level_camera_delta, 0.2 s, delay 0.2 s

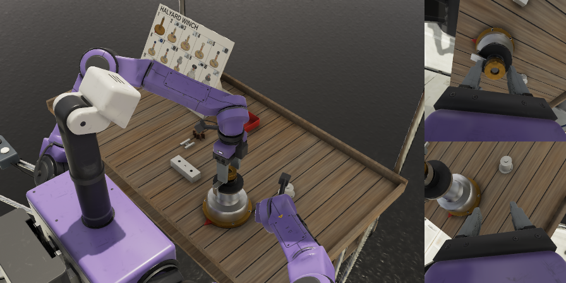R 170 965 795, 6 77 63, 99 0 -10, 63. L 55 908 902, 0 100 0, 57 0 82, 55. Base. Camera 1070, 1 66 75, 100 -1 0

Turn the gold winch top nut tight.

R500500500 L500500500500500500477 B500500500
